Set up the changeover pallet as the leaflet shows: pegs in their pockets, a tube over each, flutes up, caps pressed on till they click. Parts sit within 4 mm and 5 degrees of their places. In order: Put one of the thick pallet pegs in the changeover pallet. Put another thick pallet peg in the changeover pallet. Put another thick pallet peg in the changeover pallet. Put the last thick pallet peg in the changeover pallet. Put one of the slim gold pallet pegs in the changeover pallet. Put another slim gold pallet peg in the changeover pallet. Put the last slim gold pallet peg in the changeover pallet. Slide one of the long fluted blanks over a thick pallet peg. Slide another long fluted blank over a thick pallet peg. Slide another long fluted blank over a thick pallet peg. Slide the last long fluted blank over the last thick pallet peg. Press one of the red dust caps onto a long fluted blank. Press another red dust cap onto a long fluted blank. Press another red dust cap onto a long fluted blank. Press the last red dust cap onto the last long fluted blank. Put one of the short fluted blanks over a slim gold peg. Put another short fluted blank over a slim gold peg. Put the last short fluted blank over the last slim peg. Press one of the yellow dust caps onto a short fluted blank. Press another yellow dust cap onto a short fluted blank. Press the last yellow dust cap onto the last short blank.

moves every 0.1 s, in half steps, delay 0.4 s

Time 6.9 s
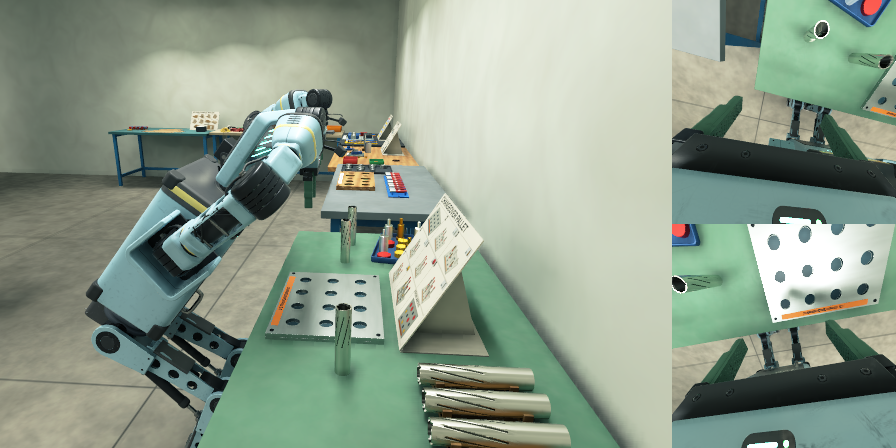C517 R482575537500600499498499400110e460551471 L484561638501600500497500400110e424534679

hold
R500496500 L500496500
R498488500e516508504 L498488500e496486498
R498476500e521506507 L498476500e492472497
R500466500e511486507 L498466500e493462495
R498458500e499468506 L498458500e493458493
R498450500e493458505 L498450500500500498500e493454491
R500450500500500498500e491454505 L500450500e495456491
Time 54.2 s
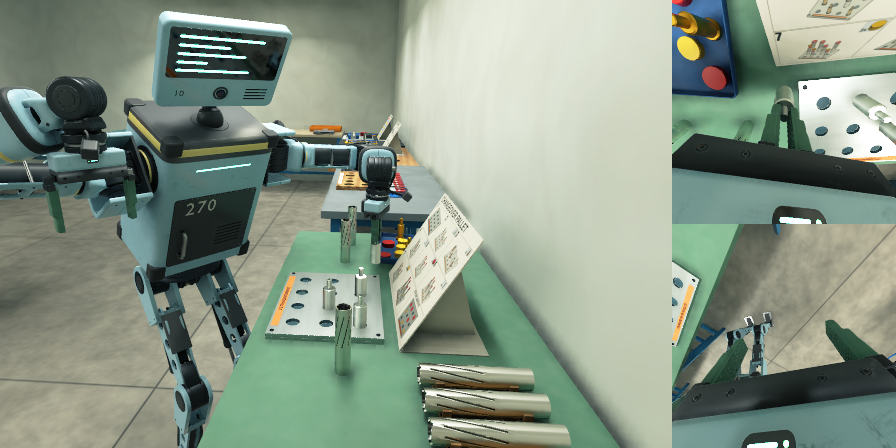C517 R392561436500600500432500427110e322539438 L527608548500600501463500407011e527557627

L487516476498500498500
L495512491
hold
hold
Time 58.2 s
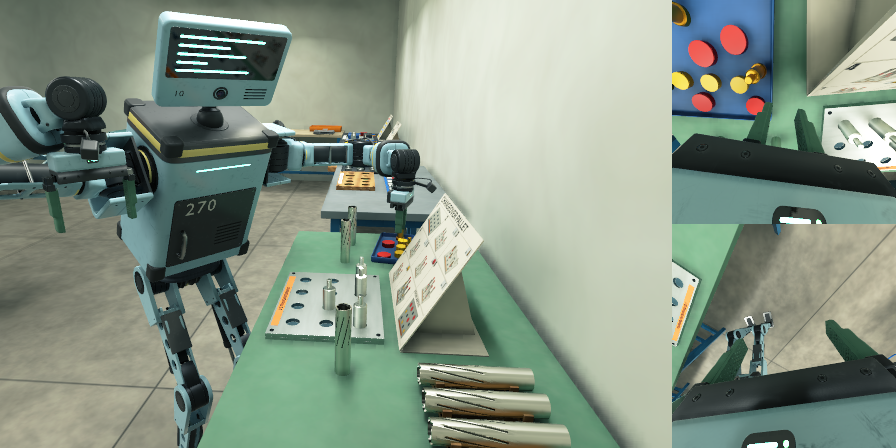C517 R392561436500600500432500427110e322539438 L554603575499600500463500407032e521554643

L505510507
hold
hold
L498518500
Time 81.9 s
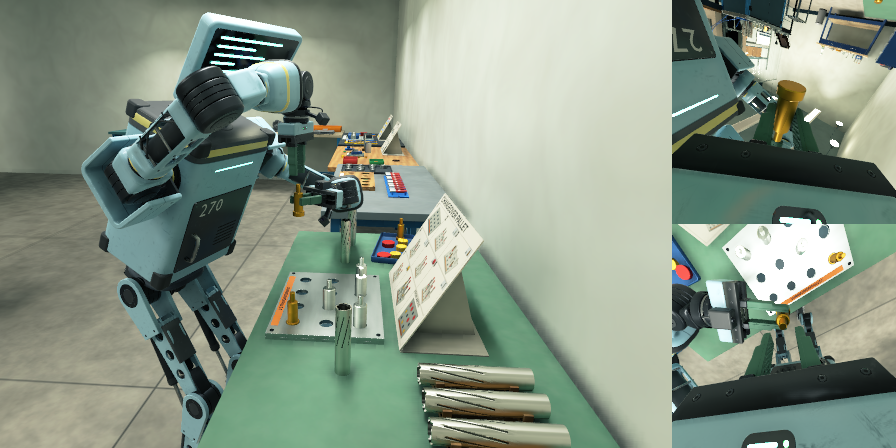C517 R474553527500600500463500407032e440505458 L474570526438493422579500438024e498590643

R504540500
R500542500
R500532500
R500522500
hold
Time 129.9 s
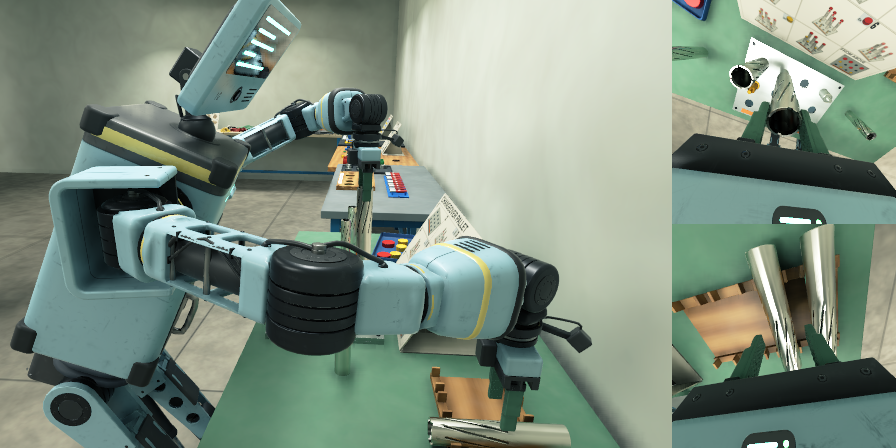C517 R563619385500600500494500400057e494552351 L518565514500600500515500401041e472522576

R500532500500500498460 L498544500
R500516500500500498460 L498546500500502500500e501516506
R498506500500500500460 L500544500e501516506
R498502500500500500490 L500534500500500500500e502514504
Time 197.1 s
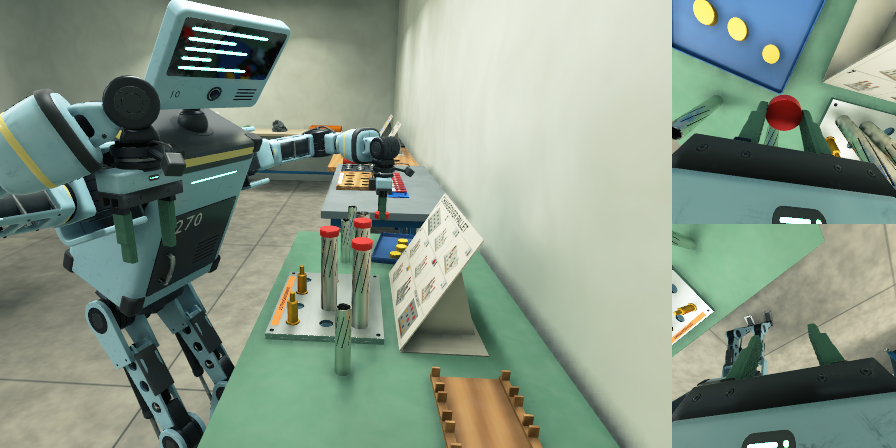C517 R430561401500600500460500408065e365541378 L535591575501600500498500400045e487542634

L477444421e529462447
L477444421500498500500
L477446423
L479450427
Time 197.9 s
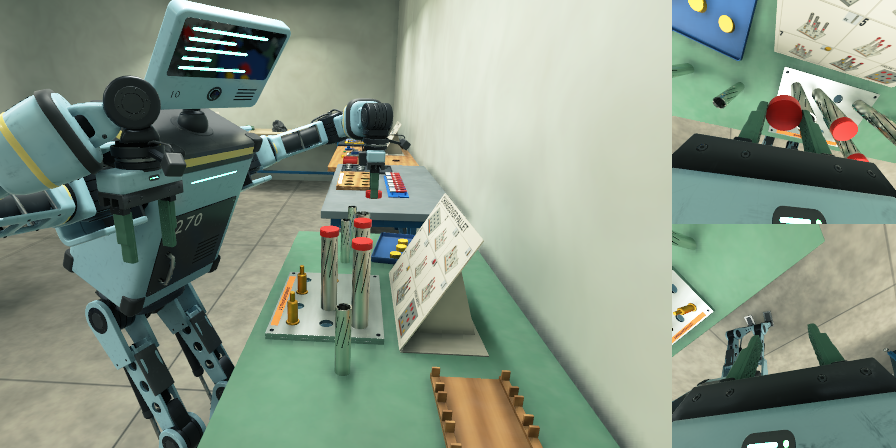C517 R430561401500600500460500408065e365541378 L525566540500600500498500400045e499527611

hold
hold
hold
L495514505499500508500
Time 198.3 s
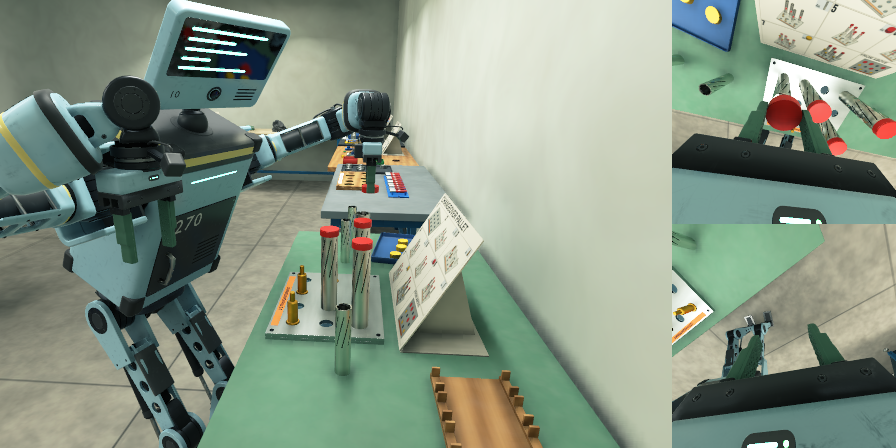C517 R430561401500600500460500408065e365541378 L522564533500600500498500400045e501525605

L489532509500500518500
L487544506501500524500e506520501
L488548503501500524500e506520501
L492544501500500520500
L496534502500500514500
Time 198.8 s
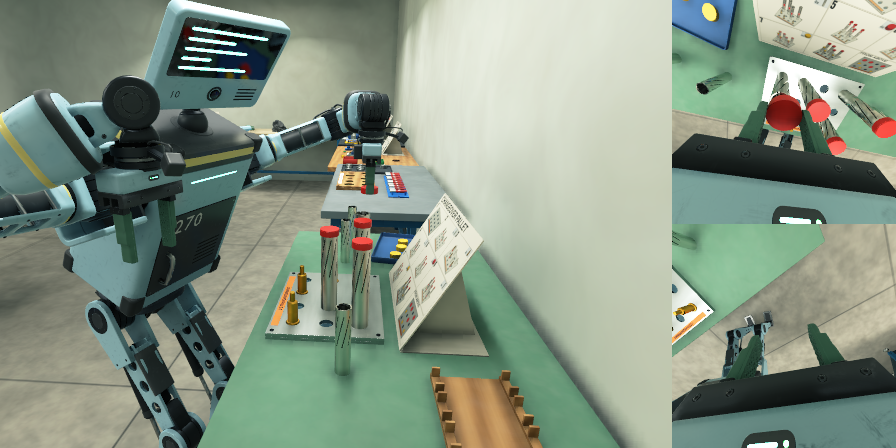C517 R430561401500600501460500408065e365541378 L522566534496600499498499400045e502527606

L498524502
L498514500
L494508499
L492504501500500498500
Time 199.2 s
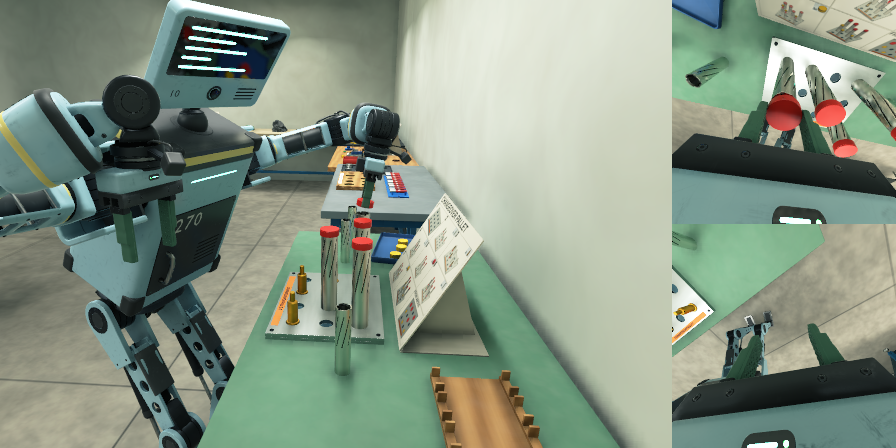C517 R430561401500600501460500408065e365541378 L520575534479598500498499400045e503532605

L494504501499500490500
L498506500498500480500
L500506498499500474500
L500508500499500472500
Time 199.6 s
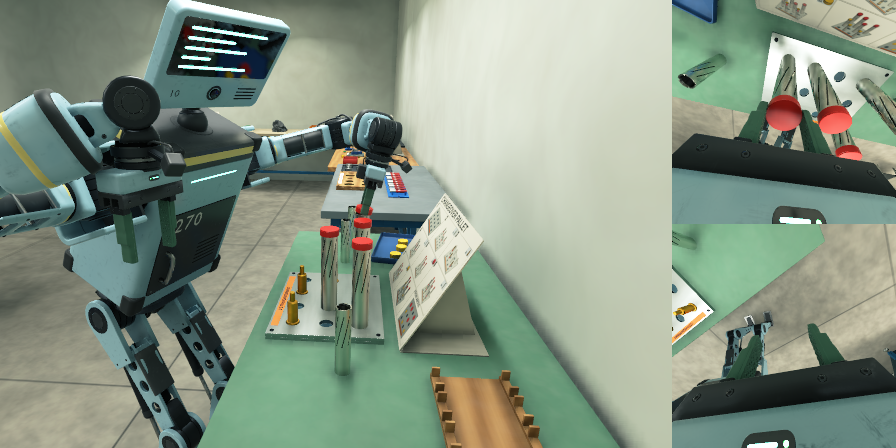C517 R430561401500600501460500408065e365541378 L518579534478598500498500400045e503533606

L500512500498500480500
L500514500
L502514500
L502514500
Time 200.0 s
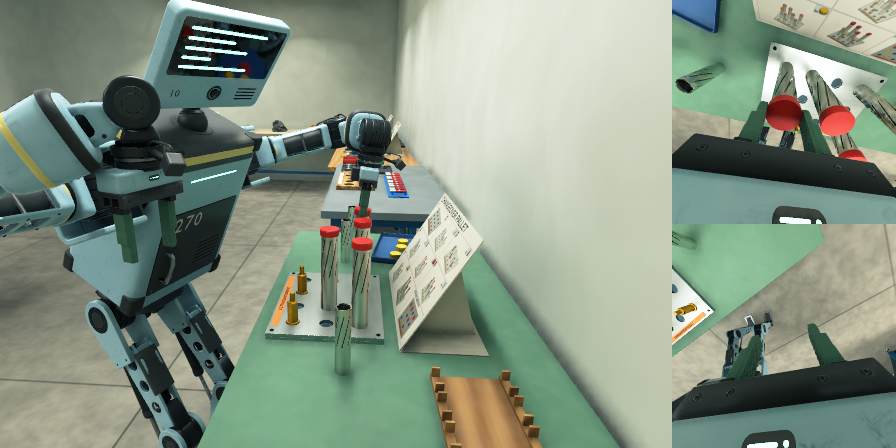C517 R430561401500600501460500408065e365541378 L518580534494600500498500400045e502532609

L500518500
L500522500
L500522500
L500522500
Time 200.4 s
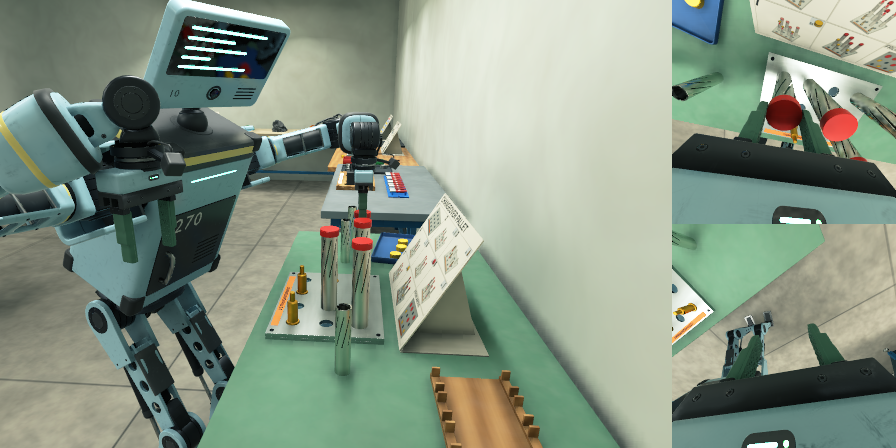C517 R430561402500600501460500408065e365541378 L518582534500600499498499400045e502532610

hold
hold
L502502500
hold
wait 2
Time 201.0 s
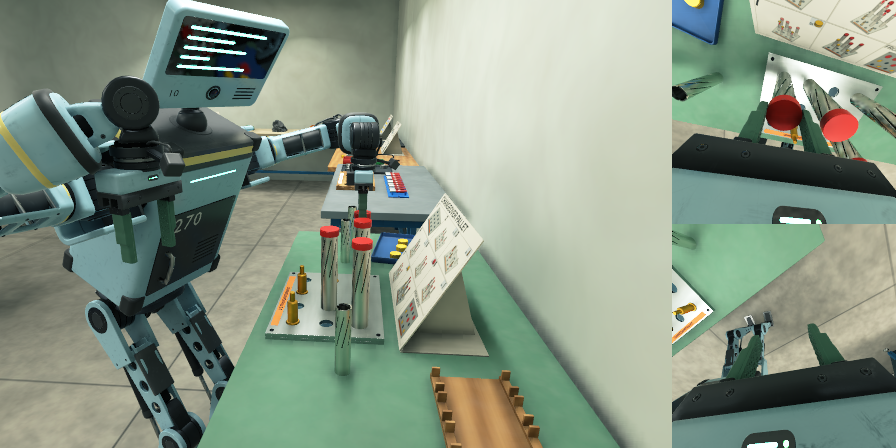C517 R430561402500600501460500408065e365541378 L518582534501600499498499400045e502533609

L500500500500500500500
hold
hold
hold
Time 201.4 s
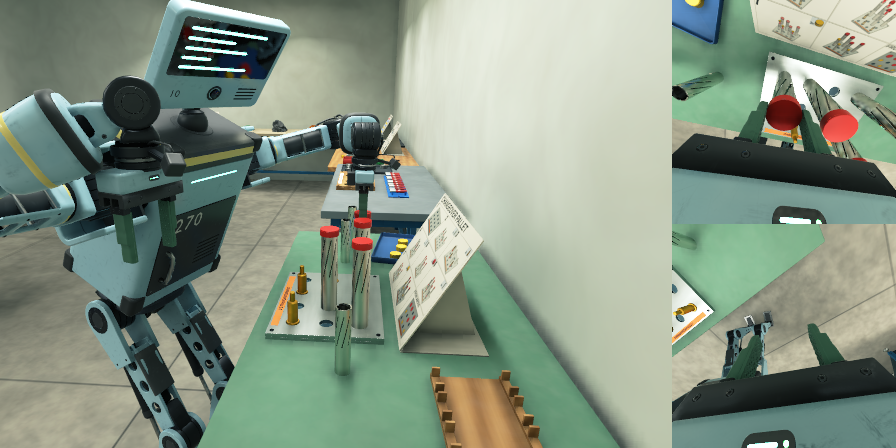C517 R430561401500600501460500408065e365541378 L518582534500600499498499400045e502533609

hold
R519494510500502500487 L500500500500500500514
R542490521 L500498500
R567508530500504500500 L502484500
R582530536500504500500 L502470500500502498500
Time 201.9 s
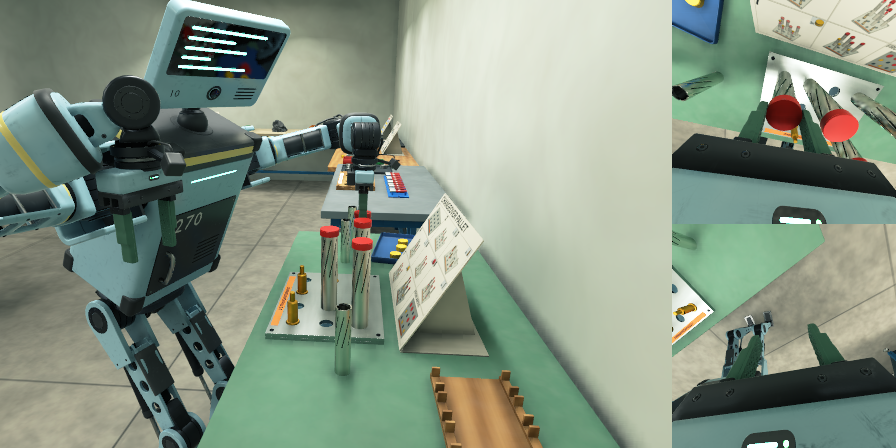C517 R430561401500600501460500408065e365541378 L518582534500600499498499400045e502533609

R588540539500504500500 L500466500500512498500
R588540541500506500500e582492508 L495468507500522500500
R590542541500506498500e583492512 L487470543500522502500
R590542541500504498500e583498516 L478472580500520500500
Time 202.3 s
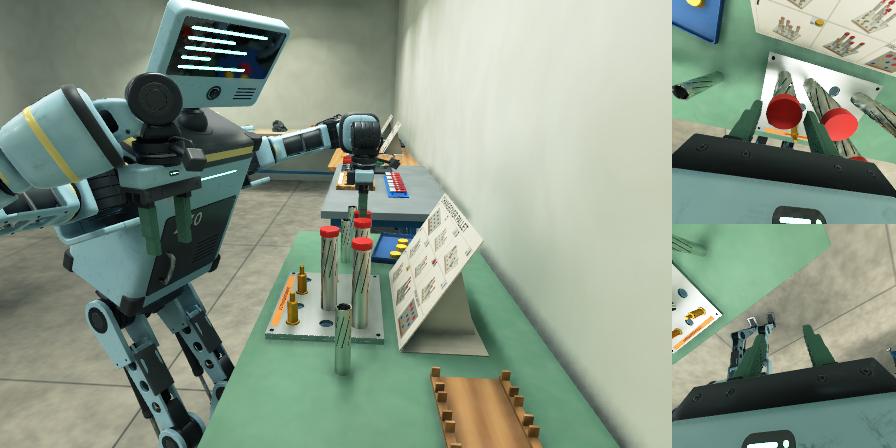C517 R441562407500600500458500409052e379538378 L519579535500600500498500400059e502531609

R587542543500504500500 L474472596500518500500
R588540541500506498500 L474470596502518500500
R588540539500506498500 L474468594502518502500
R588542539 L475470592502518502500
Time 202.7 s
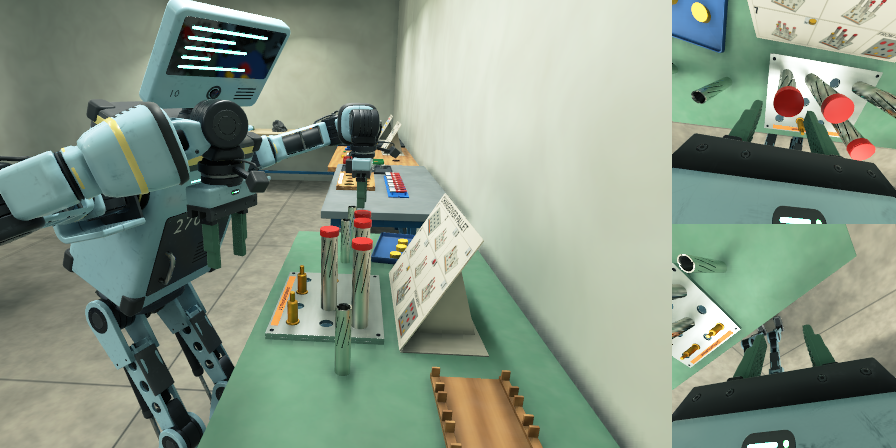C517 R460571415499600500455500411052e398537380 L517572541500600499484500401059e497531617

R590542541500504498500 L475474586500516500500
R588542541500506498500 L479478576500512500500
R578540536 L485482555502510502500
R567538528498504500500 L490488535
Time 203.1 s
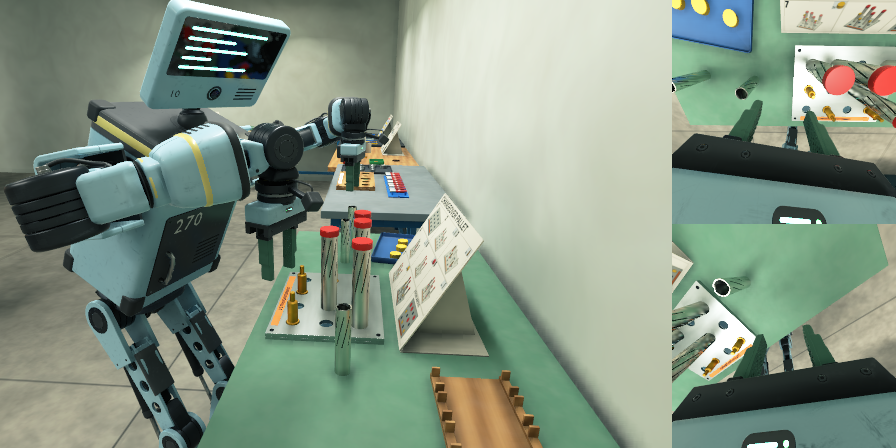C517 R480580425499600500452500412052e417539387 L511566562500600500470500405059e486535633

R546534518 L496496516502502500500
R523528509e516506514
R510516501
R502504500500500498500
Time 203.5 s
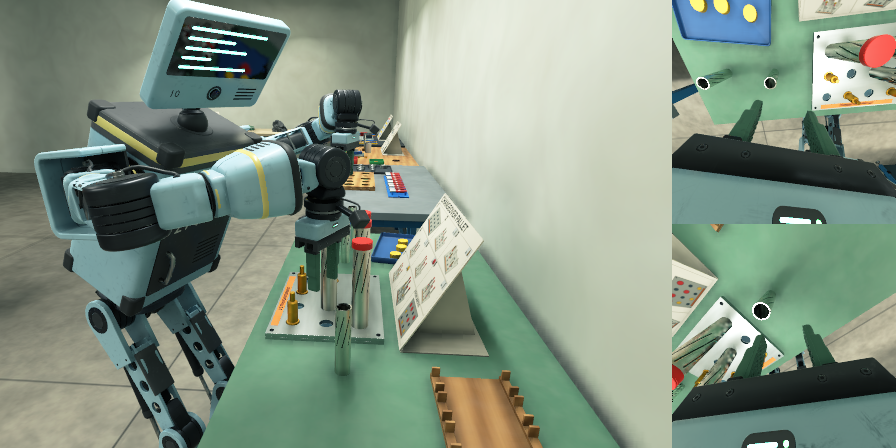C517 R498589434499600500449500414052e432542397 L506561577500600499461500408059e478539641

L500500500
hold
R502502500
R506514503
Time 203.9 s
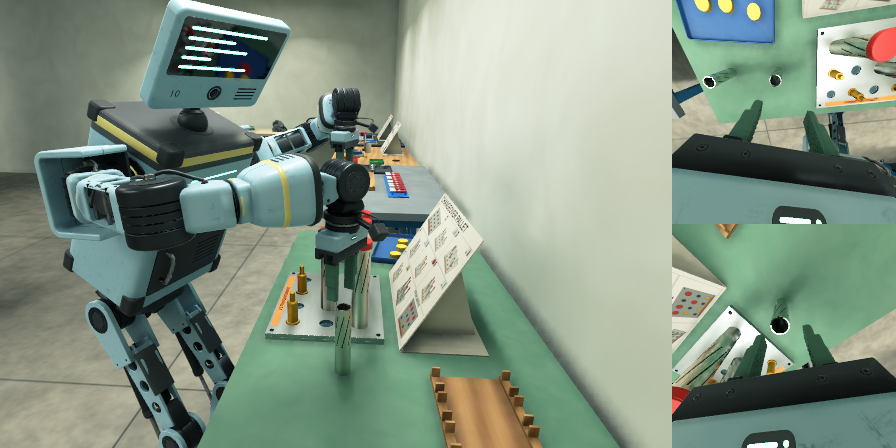C517 R502594435499600500448499414052e434543399 L506561578500600500461500408059e478539641

R507528505
R504536502
R502538500
R500530498
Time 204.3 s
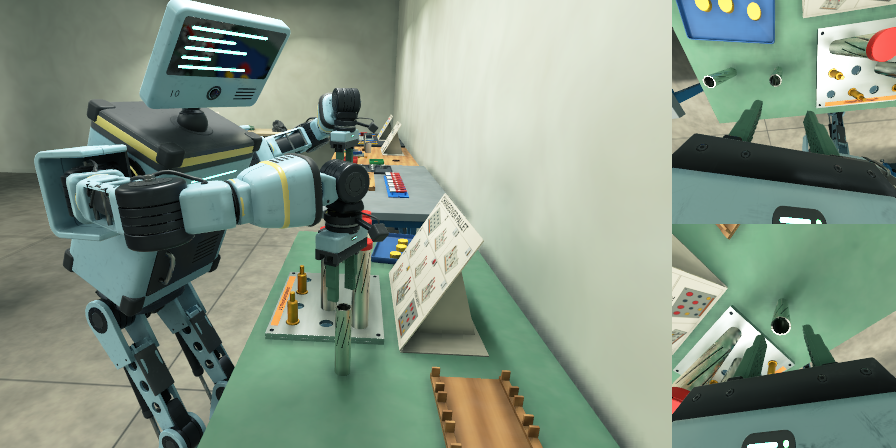C517 R503595436500600500448500414052e435544400 L506561578500600500461500408059e478539641

R500522500
hold
R500504500
R500500500500500500460
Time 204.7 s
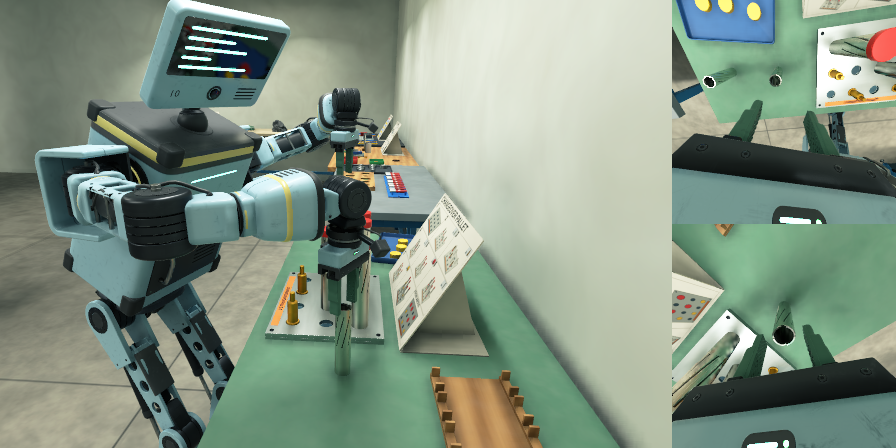C517 R504603436500600500448500414052e435548400 L506561578500600500461500408059e478539641

R500500500500500500460
R500500500500500500460
R500500500500500500467
hold
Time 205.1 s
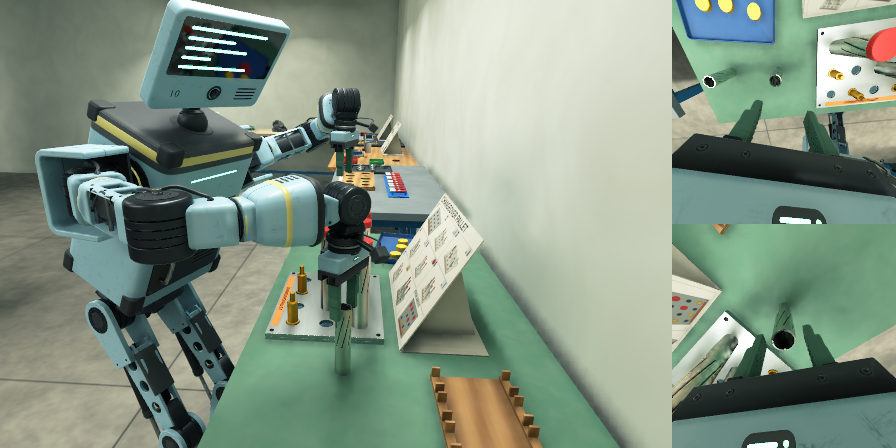C517 R504604436500600500448500414047e435548400 L506561578500600500461500408059e478539641

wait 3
R498474502
R493448509
R478430530
R462430550
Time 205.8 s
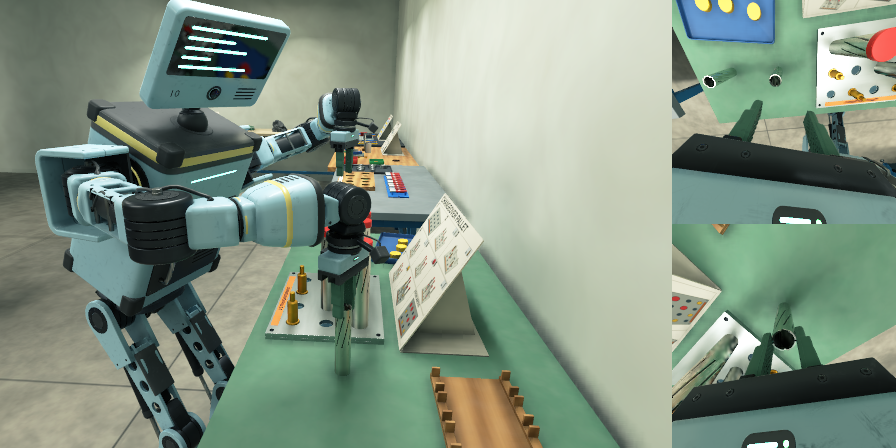C517 R503604436500600500448499414031e435548400 L506561578500600500461500408059e478539641

R452438565
R447452572e501470506
R444460576e503470508
R442462580e506470513
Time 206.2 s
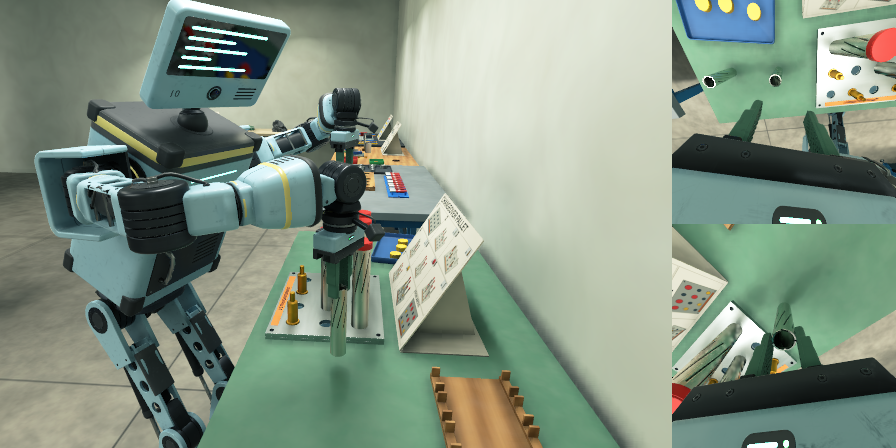C517 R498589444500600499448500414031e435542400 L506561578500600500461500408059e478539641

R442466580
R442468578
R447474572
R457482559
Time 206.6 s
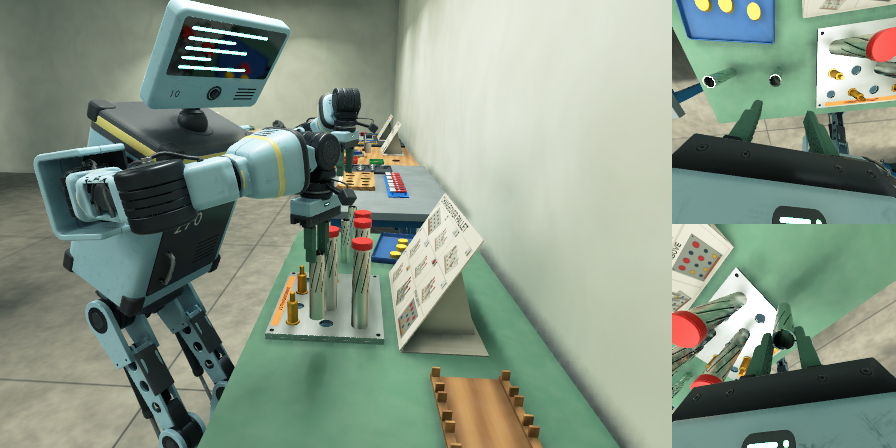C517 R485580461500600499448500414031e435536402 L506561578500600500461500408059e478539641

R471500539
R485512520
R495512507
hold
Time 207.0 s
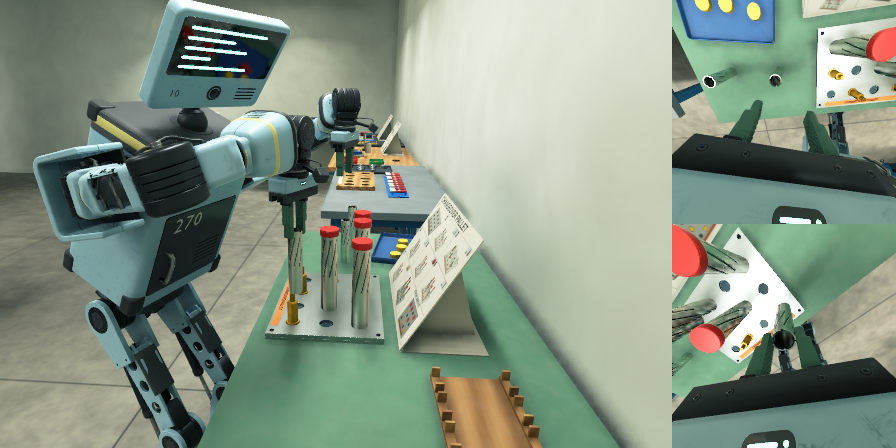C517 R474576475500600499448500414031e439531407 L506561578500600500461500408059e478539641

hold
R500498500
R500502500
R506514501
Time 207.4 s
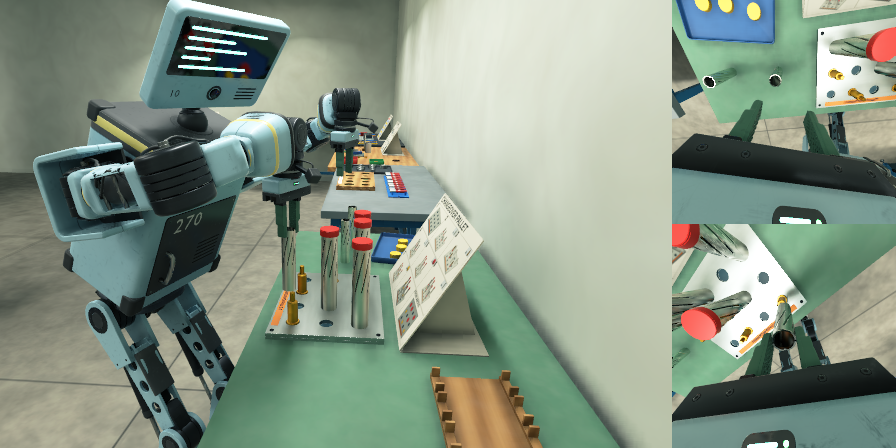C517 R473578477500600500448500414031e440532408 L506561578500600500461500408059e478539641

R510530501
R510538501502500502500
R506538501
R502540500e502516498
R500544500e500516496
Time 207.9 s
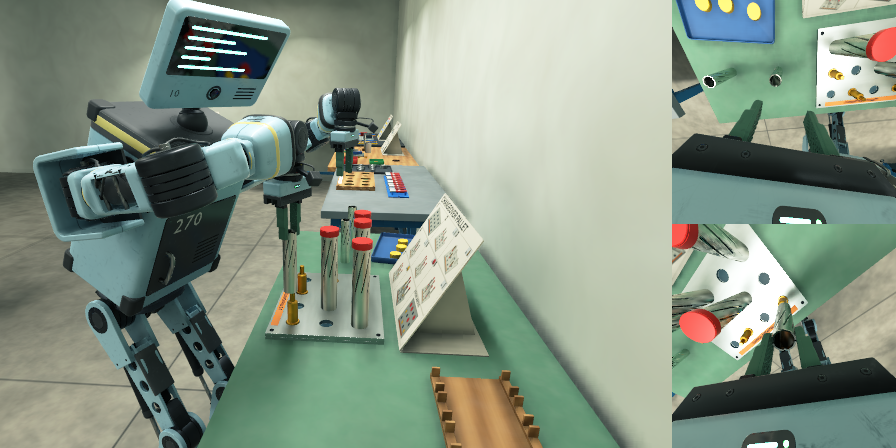C517 R474583477500600500448500414031e440534408 L506561578500600500461500408059e478539641

R500546500
R500546500
R500538500
R500524500
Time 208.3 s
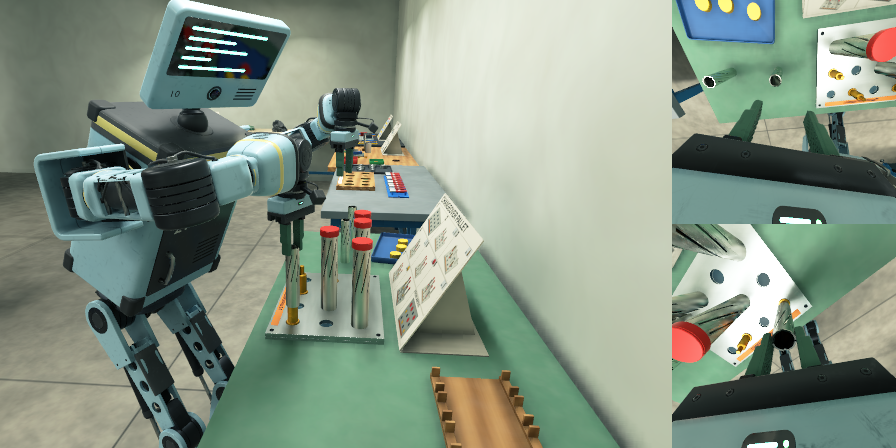C517 R475592477499600501448500414031e441539407 L506561578500600500461500408059e478539641

R500510500
hold
hold
R500500500
